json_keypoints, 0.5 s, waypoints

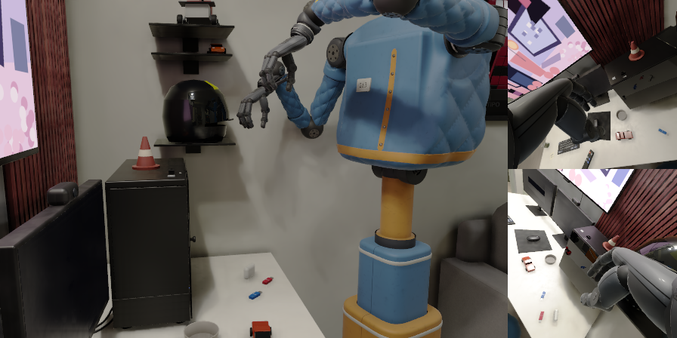R 339 -333 1322, 1 13 -99, 100 6 2, 35, tips 17 21 124, 26 72 125, 6 72 124, -15 73 121. L 423 -59 1437, -1 0 -100, -100 8 1, 43, tips 17 -17 124, 26 -77 125, 6 -77 125, -15 -77 121. Camera 1023 883 1386, -48 -86 -16, -87 48 0
{"right": {"points": [338.2, -348.8, 1441.1, 311.8, -335.1, 1321.6, 366.9, -331.7, 1322.6], "thumb": [17.1, 20.7, 123.9], "index": [25.9, 72.4, 124.6], "middle": [5.6, 72.3, 124.5], "ring": [-14.9, 72.6, 121.2]}, "left": {"points": [423.9, -59.1, 1557.3, 391.4, -56.1, 1437.6, 454.5, -61.1, 1437.0], "thumb": [17.2, -17.0, 123.6], "index": [26.2, -76.6, 125.0], "middle": [5.6, -76.9, 124.6], "ring": [-15.3, -77.4, 121.1]}}

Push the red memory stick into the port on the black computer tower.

{"right": {"points": [265.2, -410.3, 1367.0, 258.8, -387.1, 1246.3, 313.2, -387.5, 1256.0], "thumb": [17.2, 20.7, 124.0], "index": [25.7, 72.8, 125.1], "middle": [5.6, 72.8, 125.1], "ring": [-15.0, 72.5, 121.2]}, "left": {"points": [423.3, -59.0, 1557.6, 390.7, -56.0, 1437.8, 454.1, -61.0, 1437.3], "thumb": [17.3, -16.8, 123.6], "index": [26.3, -76.2, 124.7], "middle": [5.6, -77.1, 124.7], "ring": [-15.7, -77.5, 121.1]}}
